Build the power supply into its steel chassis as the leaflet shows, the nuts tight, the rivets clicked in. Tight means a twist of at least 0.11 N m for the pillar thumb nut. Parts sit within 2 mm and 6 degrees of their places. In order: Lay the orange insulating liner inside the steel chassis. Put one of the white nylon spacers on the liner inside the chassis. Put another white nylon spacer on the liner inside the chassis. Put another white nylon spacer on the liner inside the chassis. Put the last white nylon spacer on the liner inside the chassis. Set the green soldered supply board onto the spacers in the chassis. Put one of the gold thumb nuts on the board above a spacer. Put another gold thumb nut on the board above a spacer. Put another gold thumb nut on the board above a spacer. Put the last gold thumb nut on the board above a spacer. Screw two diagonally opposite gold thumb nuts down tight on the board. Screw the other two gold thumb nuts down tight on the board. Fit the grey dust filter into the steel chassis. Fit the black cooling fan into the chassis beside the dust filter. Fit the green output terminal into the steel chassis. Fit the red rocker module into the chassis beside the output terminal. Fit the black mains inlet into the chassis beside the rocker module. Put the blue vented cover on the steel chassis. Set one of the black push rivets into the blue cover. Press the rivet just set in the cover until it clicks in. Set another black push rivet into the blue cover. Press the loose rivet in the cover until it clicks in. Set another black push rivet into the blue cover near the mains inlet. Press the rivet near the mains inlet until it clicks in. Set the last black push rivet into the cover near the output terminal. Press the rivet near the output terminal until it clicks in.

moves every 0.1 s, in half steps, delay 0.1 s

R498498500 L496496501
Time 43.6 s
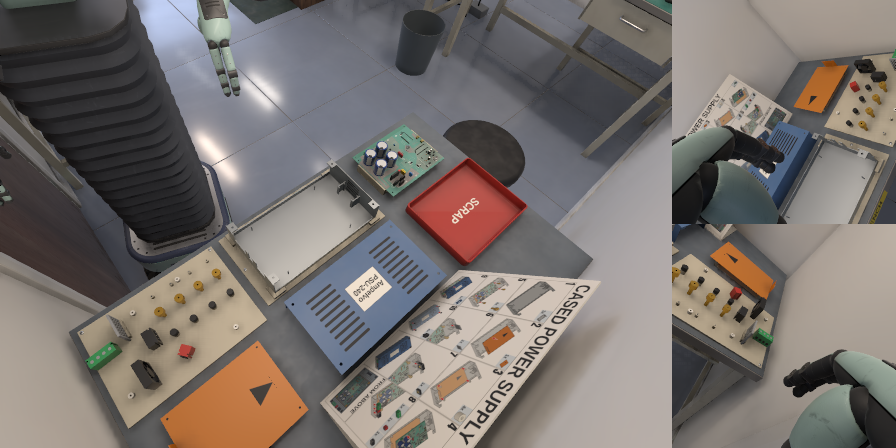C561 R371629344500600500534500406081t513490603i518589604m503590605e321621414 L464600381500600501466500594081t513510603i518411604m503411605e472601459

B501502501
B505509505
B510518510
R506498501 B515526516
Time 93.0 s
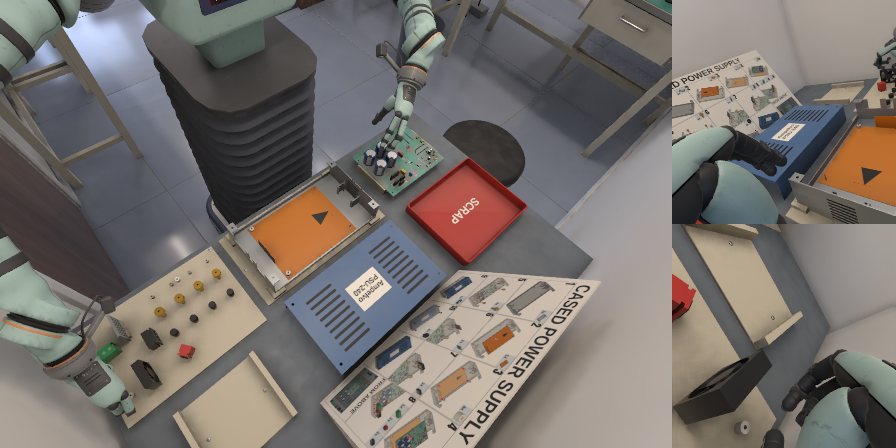C561 R423672260488598483571497429010t514523590i514556592m505536562e384580331 L541642390455586478488518598080t513507604i518416606m503414605e563619495

hold
hold
R500516502
R502534502
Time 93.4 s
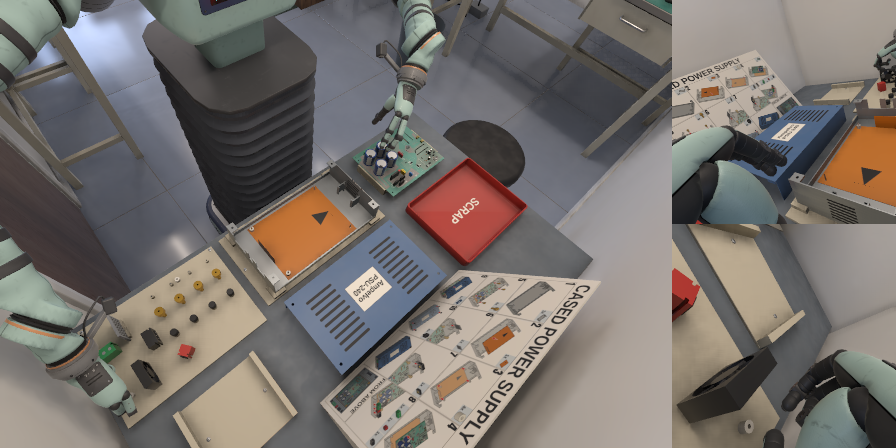C561 R423674260488598483571497429010t514523590i514556592m505536562e385583330 L541642390455586478488518598080t513507604i518416606m503414605e563619495

R502534502
R500526502
R498514502
hold
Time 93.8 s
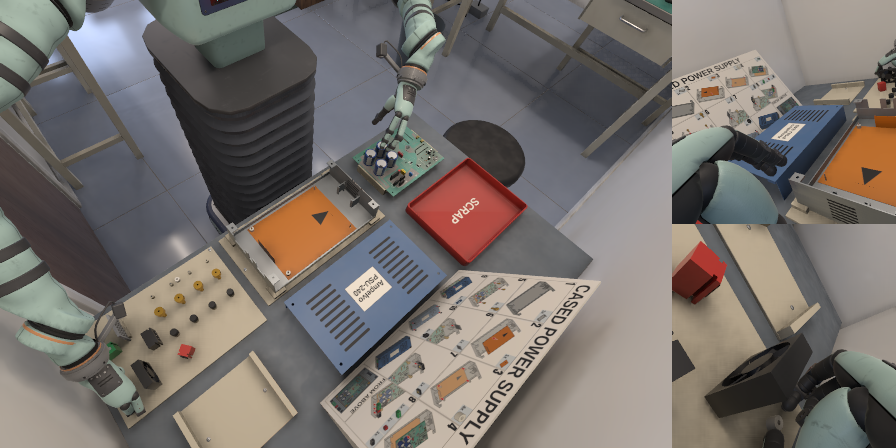C561 R423680260488598483571497429010t514523590i514556592m505536562e387587330 L541642390455586478488518598080t513507604i518416606m503414605e563619495

hold
hold
Rt500502500i500497500
R500498502t500505500i500495500
hold
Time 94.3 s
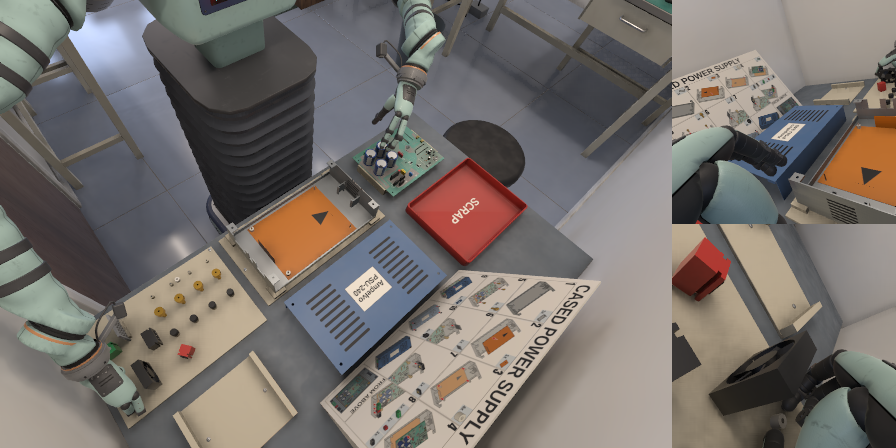C561 R423681260487598482571496429009t514524590i514555592m505536562e388588330 L541642390455586478488518598080t513507604i518416606m503414605e563619495

R500498502i501495500
Ri500495500
Ri500495500
Rt500501500i500495500
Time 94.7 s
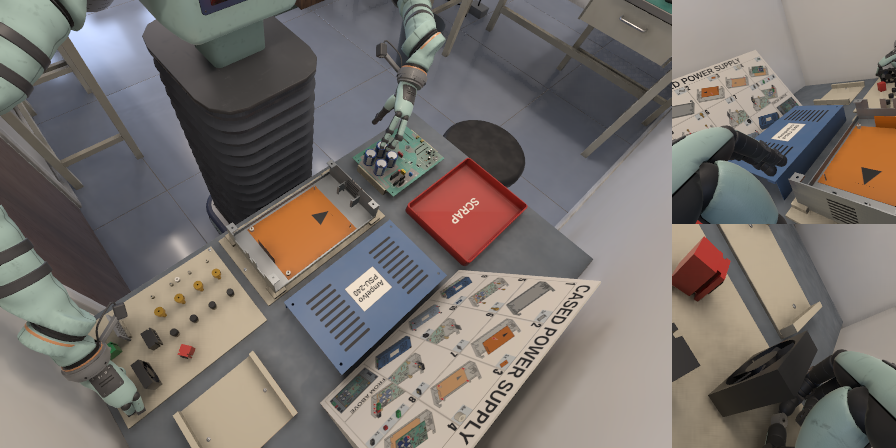C561 R423681259488598483571496429002t514528590i515549592m505536562e388588330 L541642390455586478488518598080t513507604i518416606m503414605e563619495

Rt500498500i500499500
Rt500501499i500499499m500500498
R498494502m500500497
R498468502t501504499i501497499
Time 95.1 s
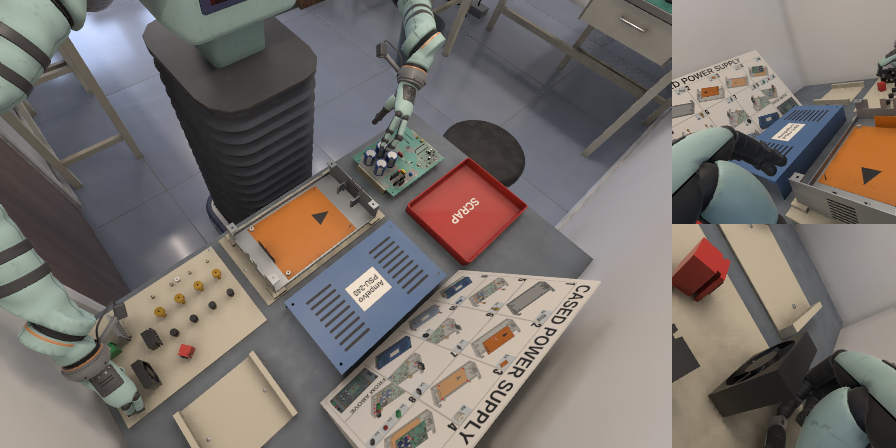C561 R423681259487598483571496429002t514527590i515548592m505536562e388588330 L541642390455586478488518598080t513507604i518416606m503414605e563619495

R500438502t501503499m500500497
R503424505
R508424511500498500500i500498499
R526436529500488500500
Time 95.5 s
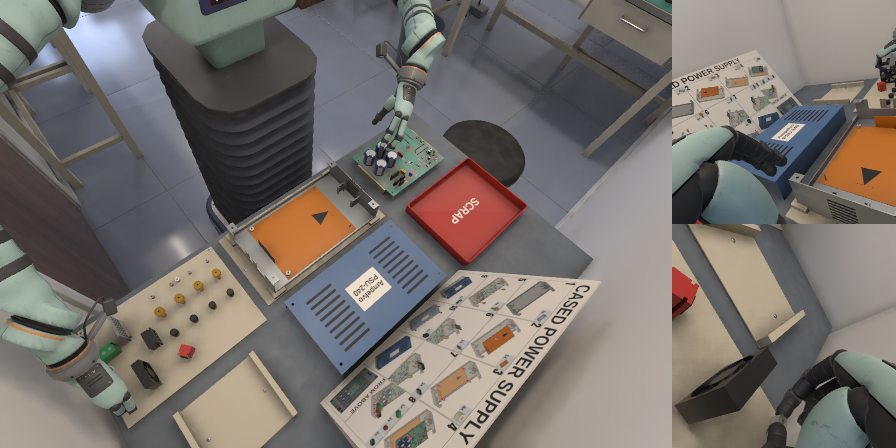C561 R423670259487598483571497430001t515528590i516547592m506536558e383580331 L541642390455586478488518598080t513507604i518416606m503414605e563619495

R551452549500478500500m500500499
R568472562502470500500i500497499
R577490570502466500500t500503499
R583498575500464500500m500501499
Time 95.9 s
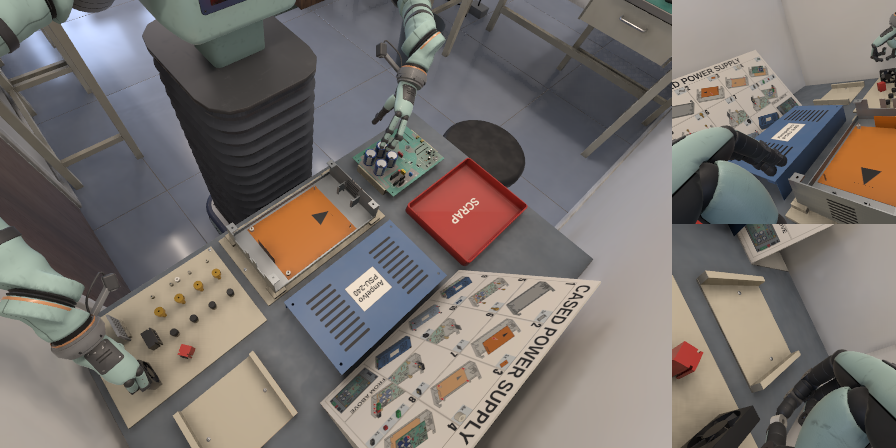C561 R433660268490598481581497441001t515528590i515547592m506536557e379573332 L541642390455586478488518598080t513507604i518416606m503414605e563619495

R583500577500464500500
R581498576502464500500
R581498576502464498500
R580498574500464498500
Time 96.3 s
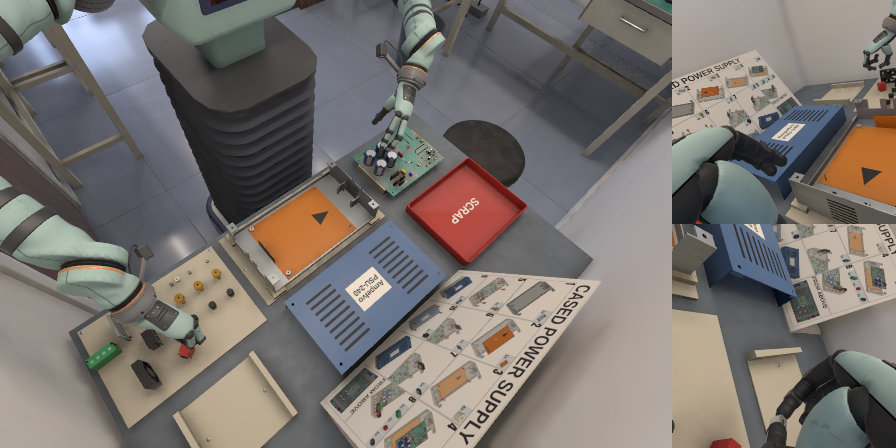C561 R453660285496598479595497468001t515529590i515547592m506537556e382575330 L541642390455586478488518598080t513507604i518416606m503414605e563619495

R580498574500464500500t500502499
R580496574502466500500
R578496574502466500500
R580496572500464500500m500499501
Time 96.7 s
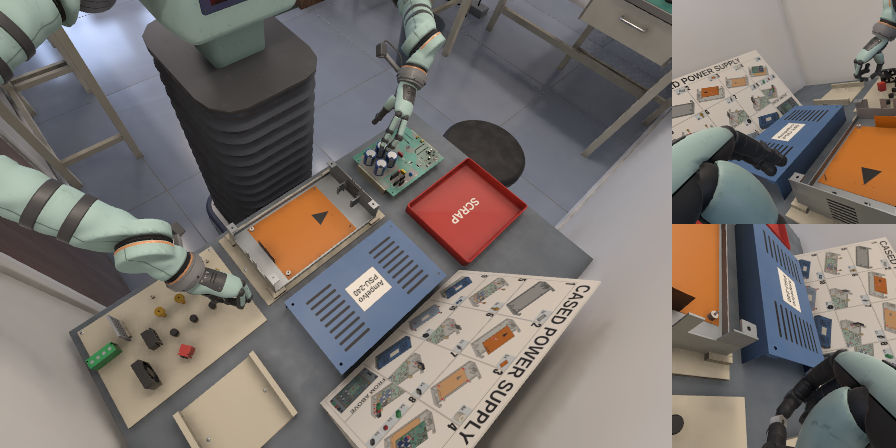C561 R471660301502598479600497494001t515528590i515547592m506537556e390578327 L541642390455586478488518598080t513507604i518416606m503414605e563619495

R580498572500464500500t500502500
R580496572502464500500
R578496572502464500500
R578498572500466498500
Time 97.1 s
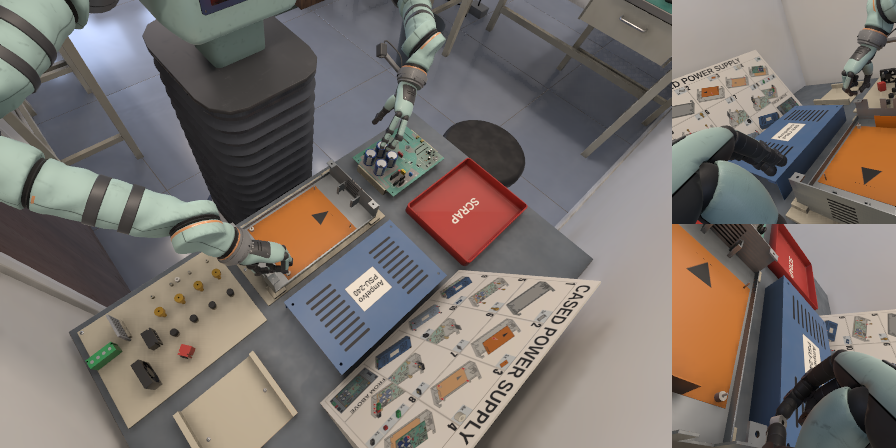C561 R487660314507598480598497519001t515528590i515547592m506536557e400580324 L541642390455586478488518598080t513507604i518416606m503414605e563619495

R580496572500466498500
R578496572500464500500
R578496572500464500500
R578496572500466500500
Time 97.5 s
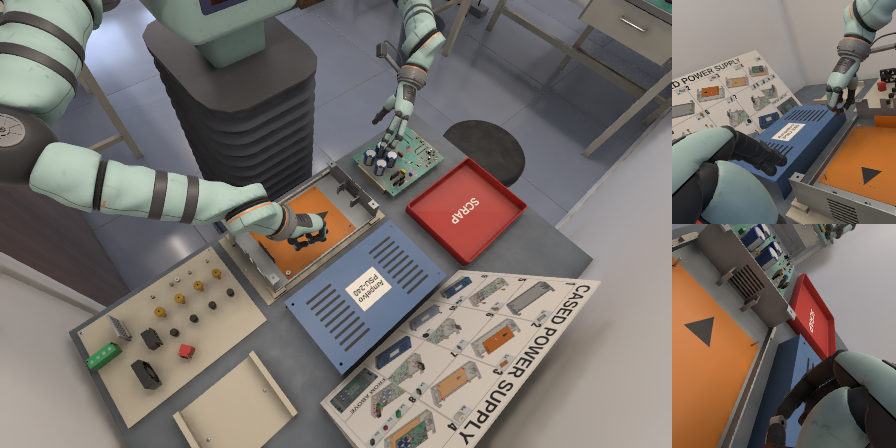C561 R508660332512598483588497548001t515528591i515547592m506536557e421584323 L541642390455586478488518598080t513507604i518416606m503414605e563619495

R577498570500466500500e584522514
R568510562502468498500e577530519
R555522550502474498500e562540526
R533536530500486500500
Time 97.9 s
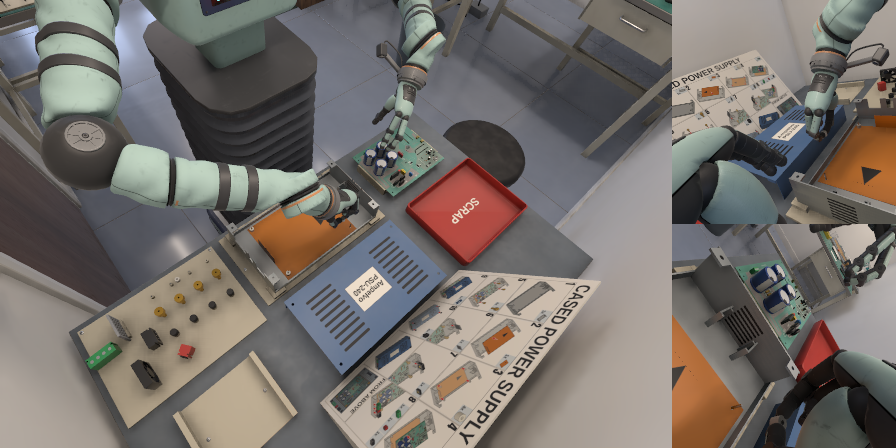C561 R523662344516598487575497566001t515528591i515547592m506536557e434588325 L541643390455586478488518598080t513507604i518416606m503414605e563619495

R511548514
R499550504
R496542501500500498500t500503499
R496524501
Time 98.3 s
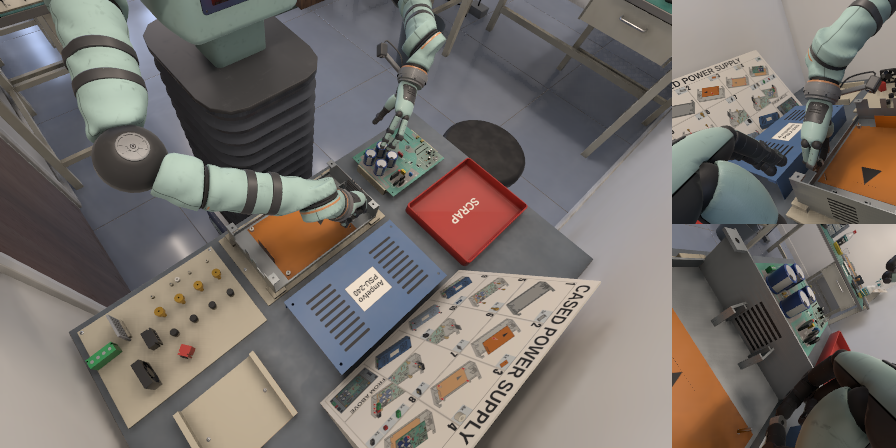C561 R527673349517598488571497571001t515528591i515547592m506536557e440599331 L541642390455586478488518598080t513507604i518416606m503414605e563619495

hold
R498498500
hold
hold
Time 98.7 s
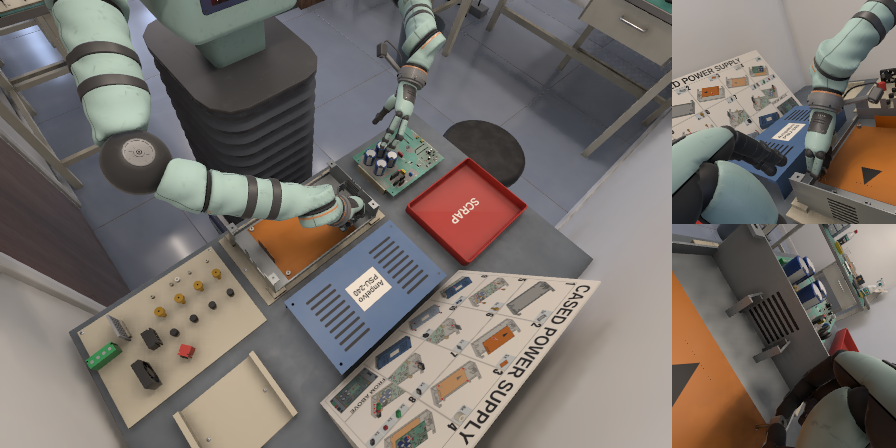C561 R527675349517598488571496571001t514528591i515547592m506536557e440600332 L541642390455586478488518598080t513507604i518416606m503414605e563619495

R500498502501500496500
R500500500503500493500
R498504500503500495500
R496506501
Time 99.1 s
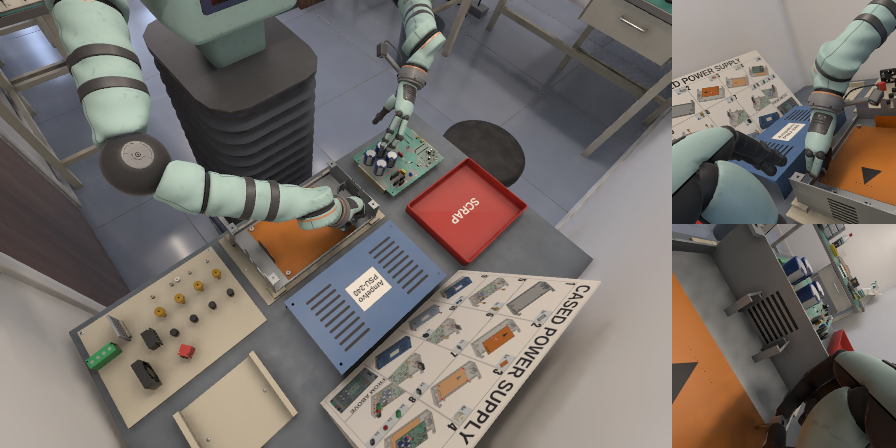C561 R528676349520597489570493571001t514528591i515547592m506536557e439602332 L541642390455586478488518598080t513507604i518416606m503414605e563619495

hold
hold
hold
hold
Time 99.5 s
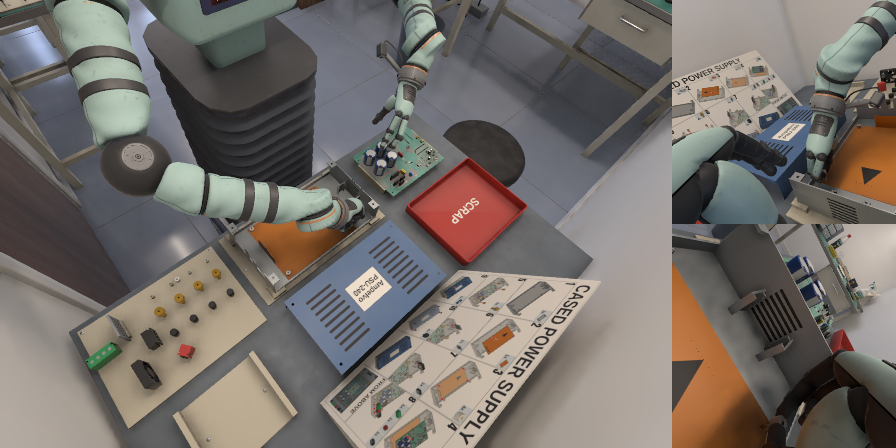C561 R528677349520597490570493571001t514528591i515547592m506536557e439603332 L541642390455586478488518598080t513507604i518416606m503414605e563619495

hold
R498498500
hold
hold
hold
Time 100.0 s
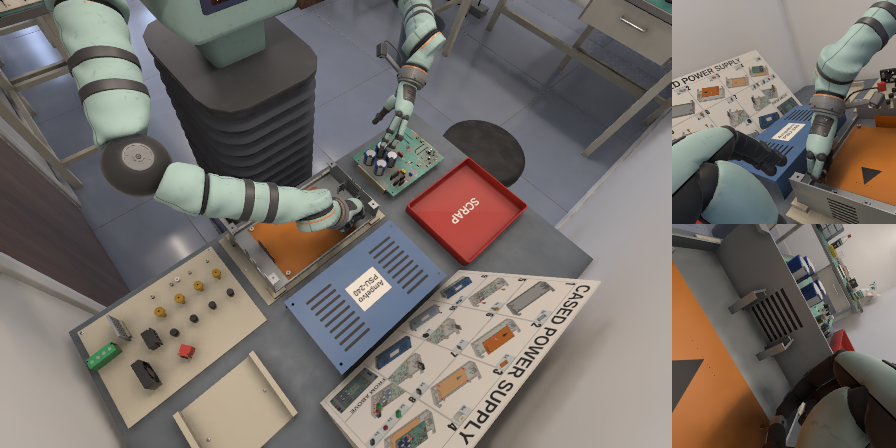C561 R528677349520597490570493571001t514528591i515547592m506536557e439603333 L541642390455586478488518598080t513507604i518416606m503414605e563619495

R496502501500500498500
R496508501497500496500
R498510500
R498510500498500498500
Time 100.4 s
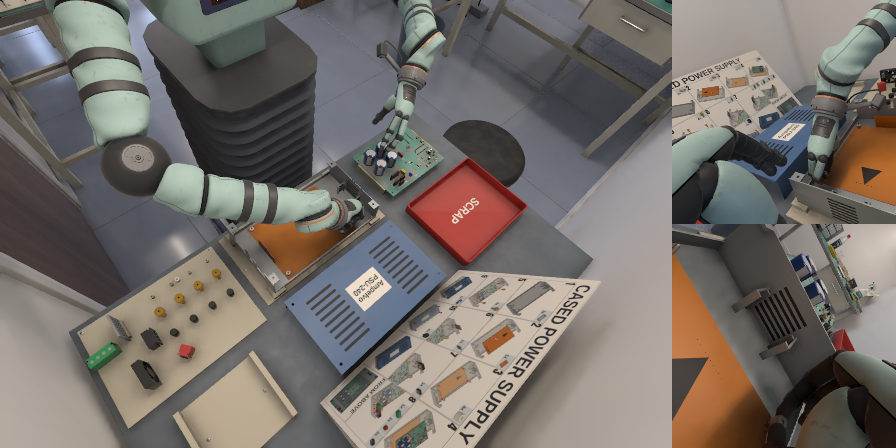C561 R527678349521597489570493571001t515528591i515547592m506536557e438604333 L541642390455586478488518598080t513507604i518416606m503414605e563619495

R498504500498500498500
hold
hold
Rt500501499i500499499
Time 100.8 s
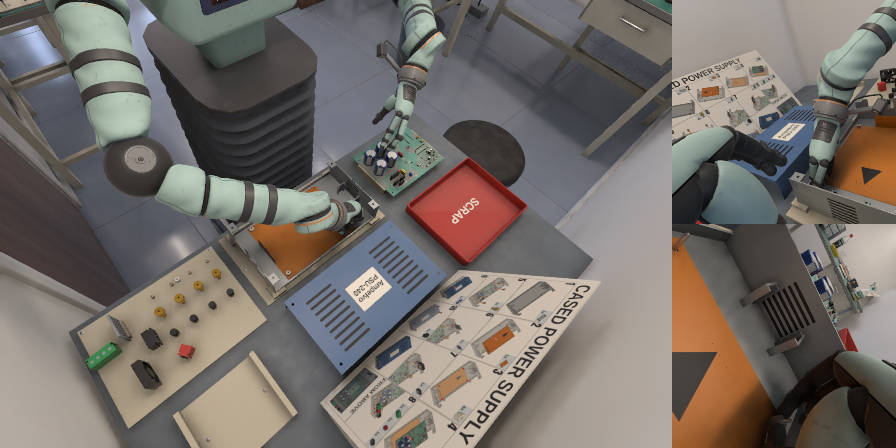C561 R528680349522597488570493571001t515528591i515547592m506536557e439605334 L541642390455586478488518598080t513507604i518416606m503414605e563619495

Rt500499500i500499500
Ri500501500
Rt500498500i500502500
Rt500498500i500503500
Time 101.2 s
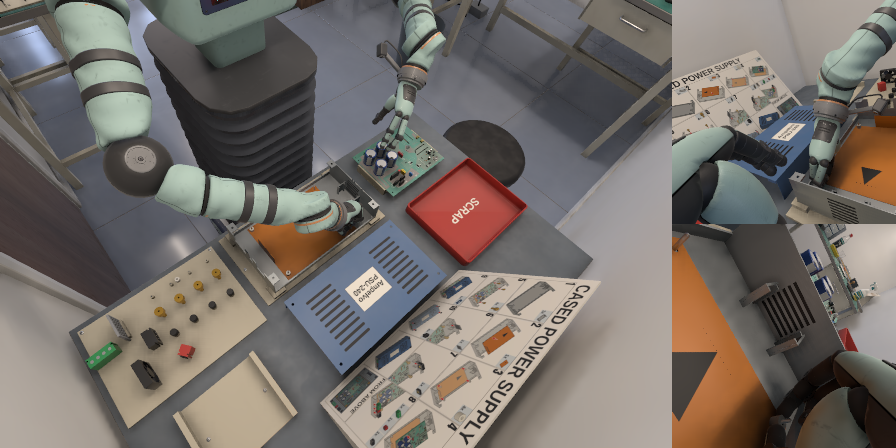C561 R528680349522597488570493571002t514527591i515548592m506536557e439605334 L541642390455586478488518598080t513507604i518416606m503414605e563619495

Rt500497500i500503500
Rt500495500i499507499m500500502
Rt500497500m500500504
hold
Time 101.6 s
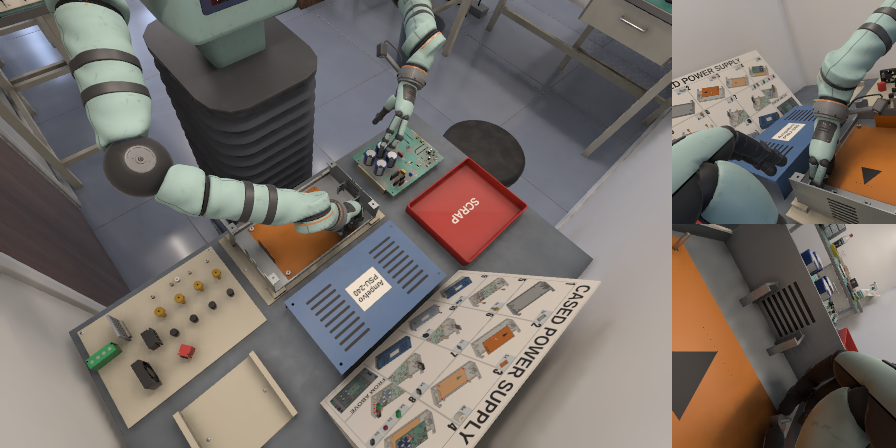C561 R528680348522597488570493571008t514524590i515553592m506536558e439605334 L541642390455586478488518598080t513507604i518416606m503414605e563619495

Rm500500503
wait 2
Rm500500501
hold
R498478502
R498442502
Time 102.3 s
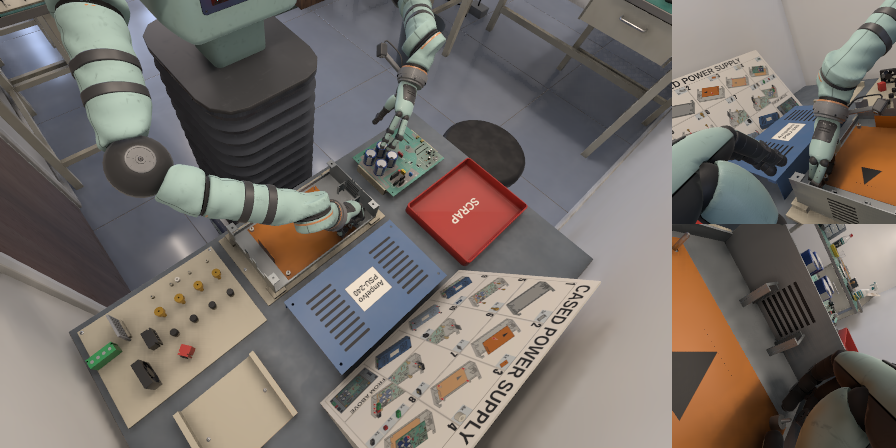C561 R528680349522597488570493571011t514523591i514556591m506536562e439605334 L541642390455586478488518598080t513507604i518416606m503414605e563619495

R491418498e489438466
R478416494500504500500
R454434485500512500500
R425462474502522502500
